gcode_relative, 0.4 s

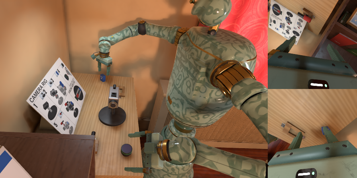R 519 -382 133, 0 1 -100, 73 -68 -1, 72. L 410 319 195, 78 -35 -52, 16 91 -37, 110. Base. Camera 514 677 734, -18 -80 -57, -98 13 13

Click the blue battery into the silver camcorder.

T1 G91 G1 X12.5 Y-66.6 Z-26.1 A0.0 B0.1 C-8.5 S71.8
